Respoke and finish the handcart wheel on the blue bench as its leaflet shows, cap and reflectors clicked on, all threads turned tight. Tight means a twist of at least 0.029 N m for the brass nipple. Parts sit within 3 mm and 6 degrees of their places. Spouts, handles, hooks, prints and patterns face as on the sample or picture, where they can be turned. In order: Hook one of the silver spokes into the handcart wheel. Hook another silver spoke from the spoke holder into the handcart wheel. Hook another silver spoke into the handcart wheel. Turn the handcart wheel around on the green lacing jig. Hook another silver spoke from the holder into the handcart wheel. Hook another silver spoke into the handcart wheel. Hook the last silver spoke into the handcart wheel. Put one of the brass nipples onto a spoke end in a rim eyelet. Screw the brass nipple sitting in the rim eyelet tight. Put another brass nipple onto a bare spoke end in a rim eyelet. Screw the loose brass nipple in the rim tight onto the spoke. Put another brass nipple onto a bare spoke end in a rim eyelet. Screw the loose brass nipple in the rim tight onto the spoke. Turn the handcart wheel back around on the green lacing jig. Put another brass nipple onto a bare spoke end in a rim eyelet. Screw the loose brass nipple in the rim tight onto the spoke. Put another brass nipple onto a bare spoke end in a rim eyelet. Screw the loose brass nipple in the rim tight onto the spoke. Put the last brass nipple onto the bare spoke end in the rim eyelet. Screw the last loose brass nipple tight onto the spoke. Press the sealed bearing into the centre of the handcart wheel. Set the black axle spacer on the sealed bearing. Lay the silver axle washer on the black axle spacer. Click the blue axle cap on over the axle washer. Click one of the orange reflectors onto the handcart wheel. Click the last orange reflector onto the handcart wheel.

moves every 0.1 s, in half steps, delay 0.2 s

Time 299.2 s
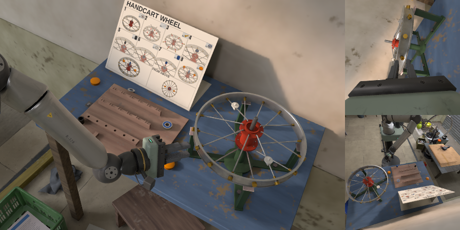C549 R534703392592509539507593464020e419630380

R514502501494504492500
R507502501497502497500
hold
hold
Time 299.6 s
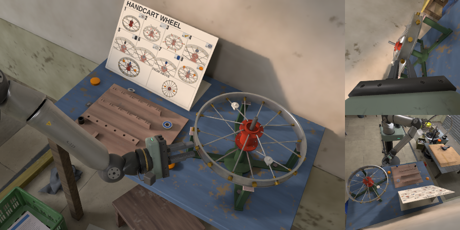C549 R537703392594500534516587454020e414643382

hold
R503500503
R506500502
R509500502
R510500503502500501500
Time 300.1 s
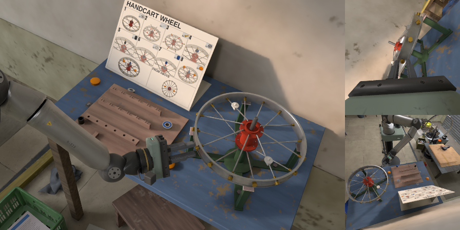C549 R538703393594500533516587454020e415643382

R507500504
R506500502
hold
hold
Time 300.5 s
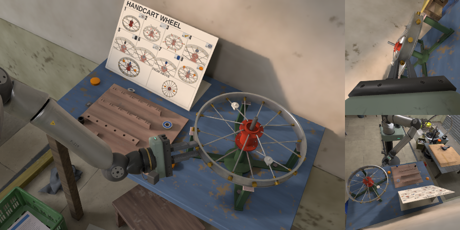C549 R540703393594500533516588454020e416643383

R500500500500500500490
hold
hold
hold
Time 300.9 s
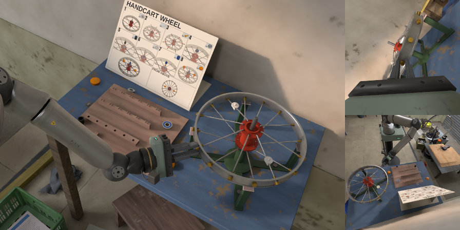C549 R540703393594500533516588454013e417644383

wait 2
R500500500522500508500
R500500500546500517500
R500500500569500526500
R500500500584502533500
R500502500590502535500
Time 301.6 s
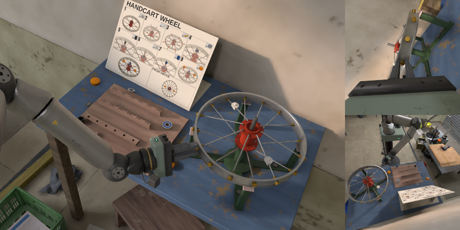C549 R540703393594500534511595470013e419641383

R500502500593500535500
R500502500593500535500
R500502500592500536500
R500502500592500536500
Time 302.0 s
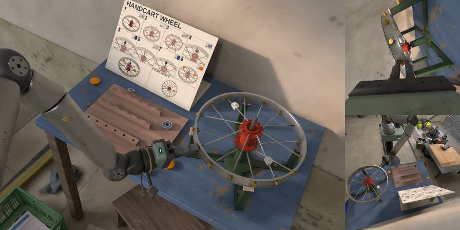C549 R540703393594499533488592538013e431630381

R502502501593500535500
R502502501593500535500
R502502501592498536500
R502502501592498536500
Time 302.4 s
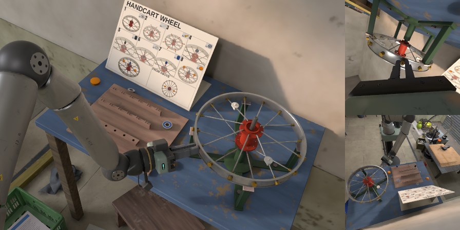C549 R540703393595499533470539587012e443623378

R502502501593500535500
R500502500593502535500
R500502500592500536500
R502502501592500536500
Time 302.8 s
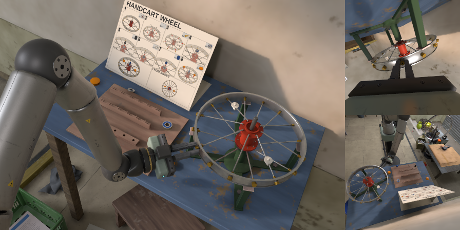C549 R540703393594500533469464588012e455617374

R502502501593500535500
R502502501593500535500
R502502501592500536500
R502502501592500536500
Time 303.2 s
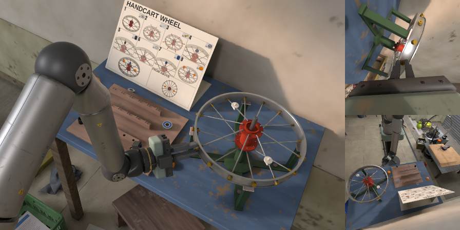C549 R540703393594499534485410540012e466615368

R503502500590502535500
R503502500583502532500
R503502500571500527500
R502502501552500519500
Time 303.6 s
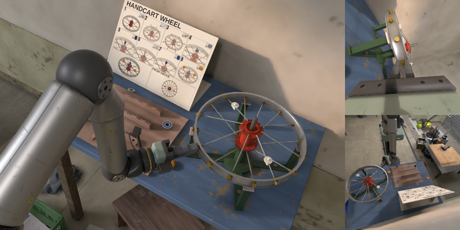C549 R539703393594500533510405471012e476614362

R502502501533500514500
R503500500516500508500
hold
R503500500500500500500
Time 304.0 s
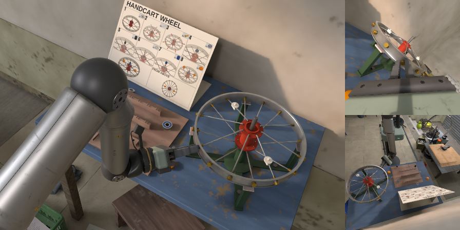C549 R539703393594500533523427435012e483614359

hold
R503500500498500499507
hold
R500502500496500499500
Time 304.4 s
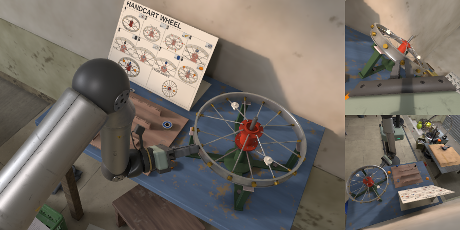C549 R539703393594500533524430433012e483614358

R498502499484500495500
R496502499466500488500
R496502499440500479500
R498500499417500468500
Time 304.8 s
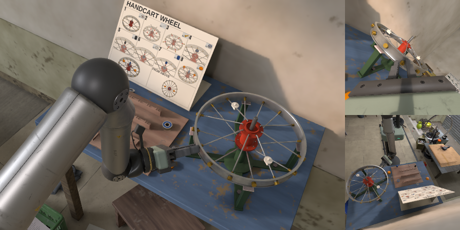C549 R540703393594500533522426437019e482614359

R500500500409500466500
R500502500407500465500
R500500500407500465500
R500500500407500465500
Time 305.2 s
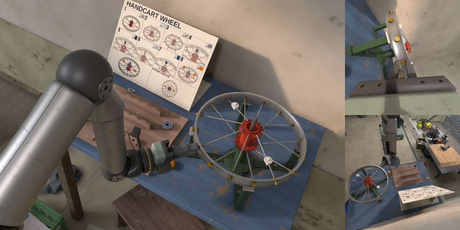C549 R539703393594500533504401488019e474614364

R500498500407500465500
R500500500407502465500
R500500500407502465500
R498500499406500467500
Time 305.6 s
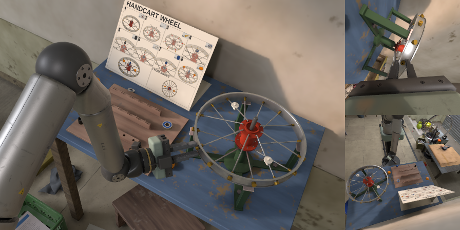C549 R539703393594500534480420556019e463615370

R498500499406500467500
R500500500409500466500
R500500500409500466500
R500500500407500465500
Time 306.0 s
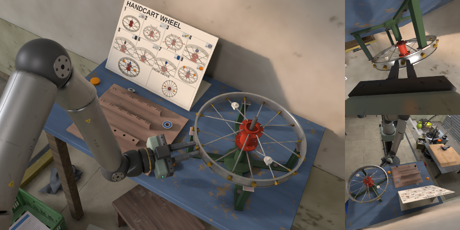C549 R539703393594500533467484593019e452618374

R500500500407500465500
R500500500407500465500
R500500500407500465500
R500500500407500465500
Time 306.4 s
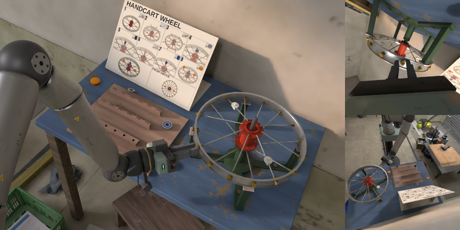C549 R539703393594500533472556578019e441623378

R498500499407500465500
R498500499410500465500
R499500502416500467500
R500500500423502471500
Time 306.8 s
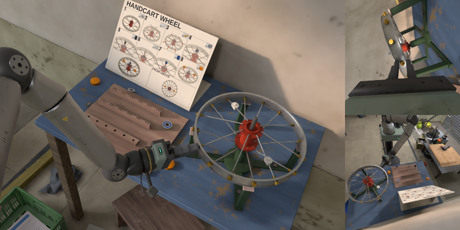C549 R539703393594500534493598519019e429632381

R503500500441502477500
R503500503460500485500
R503500503478500492500
hold
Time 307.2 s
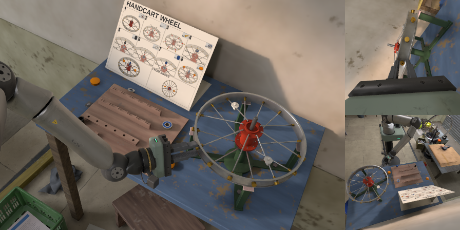C549 R539703393594500533513592463019e419641383

hold
R500500500502500501491
hold
hold
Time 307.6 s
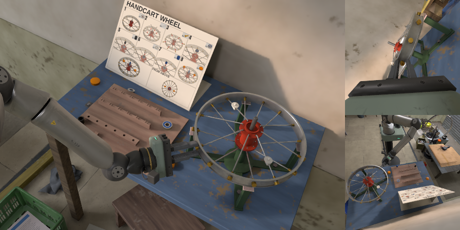C549 R540703393594500533516587454019e417643383

hold
R500502500504500501500
R500502500522500508500
R500502500543500517500
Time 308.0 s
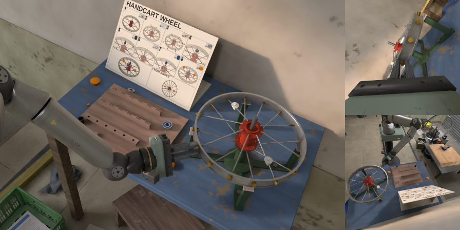C549 R540703393594500533516588455013e417643383

R500502500567500526500
R500502500584500533500
R500502500592500536500
R501502498595500536500
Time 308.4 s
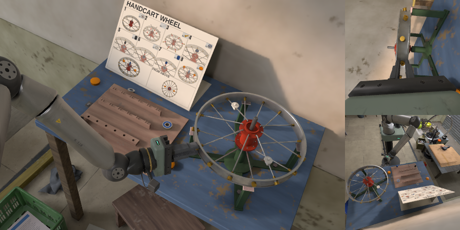C549 R540703393594499533503600493013e422638382

R501502498593500535500
R503502500592500536500
R503502500592500536500
R503500500592500536500
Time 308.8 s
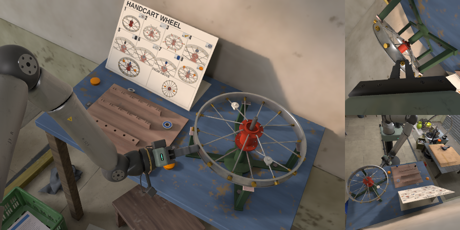C549 R540703393594499534479577560012e435628380

R503500500592500536500
R503500500593502535500
R503500500593502535500
R503500500593500535500
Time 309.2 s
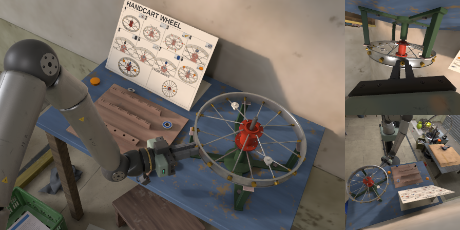C549 R539703393594500534467512594012e447621377

R501500498593500535500
R501502498593500535500
R503502500593500535500
R503502500592502536500
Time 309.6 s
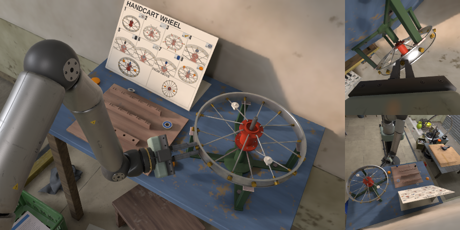C549 R539703394594500533473440575012e458616372

R503502500592502536500
R503502500593500535500
R503502500593500535500
R503502500592500536500
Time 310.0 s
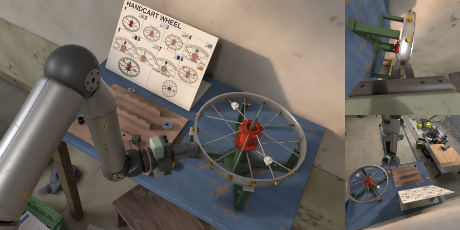C549 R539703394594499533494401515012e469614367

R503502500581500533500
R503502500570500529500
R503502500553502520500
R503502500534502512500
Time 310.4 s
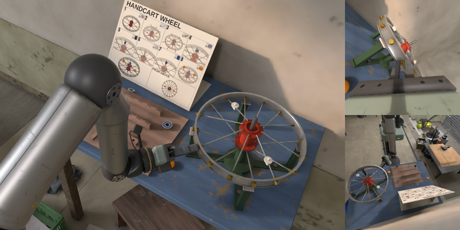C549 R539703394594500534517414451012e479614361

R503502500515500507500
hold
R503502500500500500500
hold
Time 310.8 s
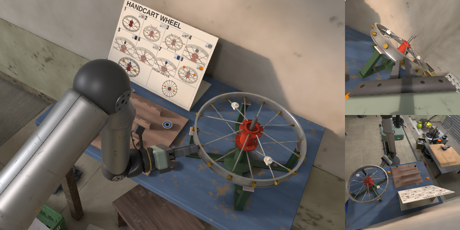C549 R539703393594500533524429433012e484614358

R503502500498500499507
hold
hold
R500502500499500502500
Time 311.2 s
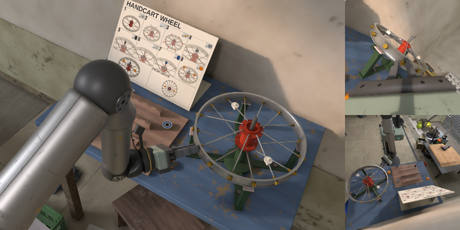C549 R540703393594499533523430433019e484614358

R500502500497500500500
R498500499484500495500
R497500497466500488500
R496500499441500477500
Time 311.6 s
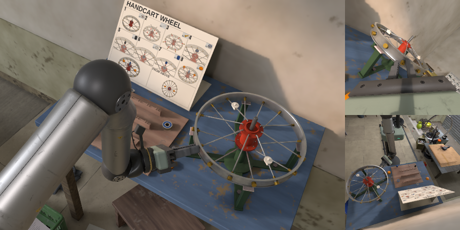C549 R540703393594500533523428435019e484614358

R498500499419500470500
R500500500409500466500
R500500500407500465500
R500500500407500465500
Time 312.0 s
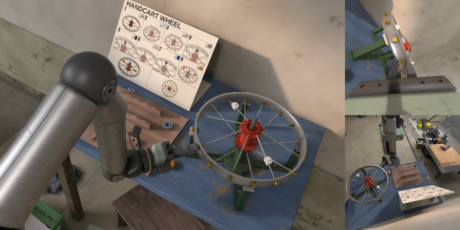C549 R539703393594500533507403479019e477614362

R500500500407500465500
R500500500407502465500
R500500500407502465500
R500500500406500467500
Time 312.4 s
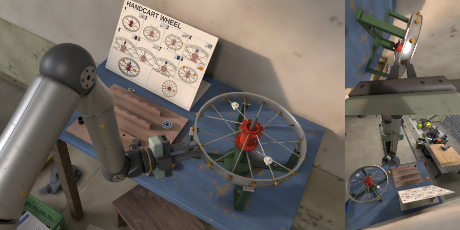C549 R539703393594500534483414548019e467614368

R498500499406500467500
R498500499407500465500
R499500502407500465500
R500500500407500465500
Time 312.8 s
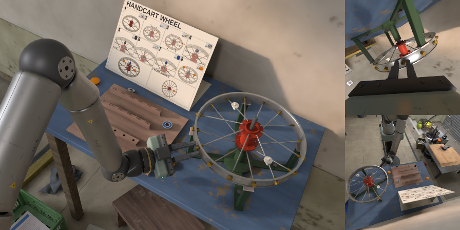C549 R539703393594500533468474591019e456617373

R500500500407500465500
R500500500407502465500
R500500500407502465500
R500500500409500466500
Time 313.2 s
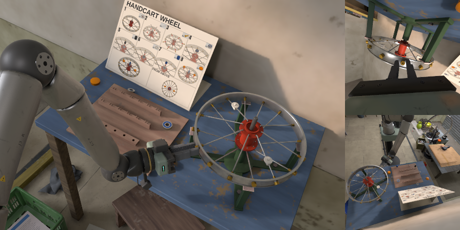C549 R539703393594500533471548583019e444622377

R498500499409500466500
R498502499407500465500
R500500500407500465500
R500500500414500469500
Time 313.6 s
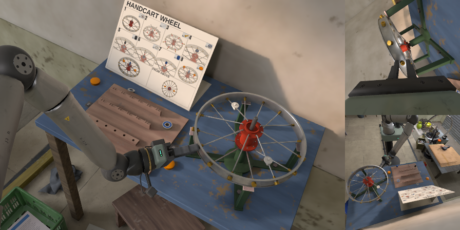C549 R539703393594500533490595529019e432629381

R500500500425500472500
R502500501441500477500
R503500503459500484500
R503500500479500491500
